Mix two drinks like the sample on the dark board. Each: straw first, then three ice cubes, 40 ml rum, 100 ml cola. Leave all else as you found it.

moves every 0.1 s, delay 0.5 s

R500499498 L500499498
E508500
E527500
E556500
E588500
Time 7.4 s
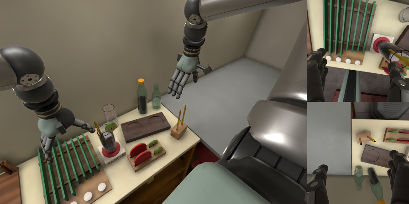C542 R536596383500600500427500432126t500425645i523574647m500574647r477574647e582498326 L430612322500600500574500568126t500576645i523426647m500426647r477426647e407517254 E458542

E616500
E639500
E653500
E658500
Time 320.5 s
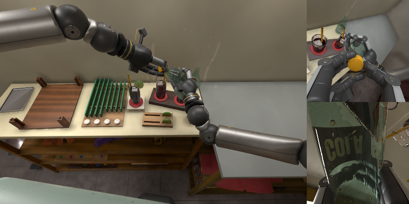C552 R529610381476492597436576491000t500493641i523500642m500505645r477499641e613599281 L509592361572565524565449443024t500517644i523488646m500474646r477510638e390538310 E508552

hold
hold
hold
hold
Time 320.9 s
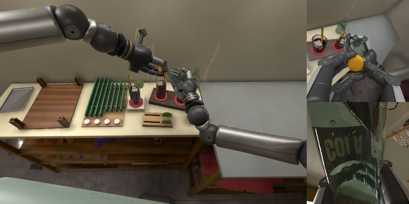C552 R529610381476492597436576491000t500493641i523500642m500505645r477499641e613599281 L509592361572565524565450443024t500517644i523488646m500474646r477510638e390538310 E508552

L501499498
Lt500478489i500510497m500522493
Lt500492497i500504499m500508498
Lt500501500i500499500m500500501
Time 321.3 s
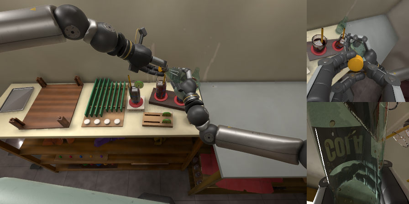C552 R529610381476492597436576491000t500493641i523500642m500505645r477499641e613599281 L509592361572565524565450443024t500517644i523488646m500474646r477510638e390538310 E508552

Lm500499500r500499500
Lr500498500
Lt500500499i500499499m500499499
Lt500502500i500497500m500498500r500496501
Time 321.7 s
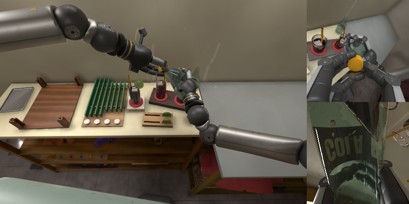C552 R529610381476492597436576491000t500493641i523500642m500505645r477499641e613599281 L509592361572565524565450443025t500517644i523487646m500474646r477510638e390538310 E508552

Lt500506499i500490500m500493500r500487504
Lt500511499i500485500m500490500r500476506
Lt500513500i500484500m500488500r500470506
Lt500509500i500490500m500492500r500477504
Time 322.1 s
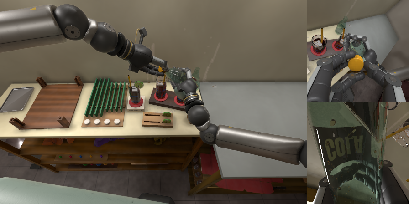C552 R529610381475492597436576490000t500493641i523500642m500505645r477499641e613598281 L509592361572565524565450442030t500520645i523486646m500472646r477509638e390538310 E508552

Lt500505501m500496500r500480503
L498498498i500499501m500500501
L491491496m500502500r500492501
L483483493
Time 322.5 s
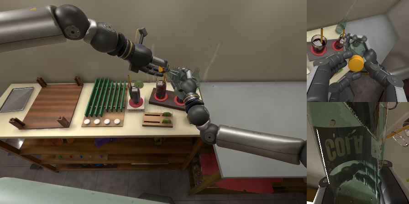C552 R529610381475492597436576490000t500493641i523500642m500505645r477499641e614598281 L510592361572565524564450442042t500526644i523476646m500466646r477495643e390538310 E508552

L479480491m500503500
R500497499499499500500 L481482491m500503500r500499500
R506491504497497503500 L489489495m500503500
R515484511495495506500i500493498r500493497 Lm500503500
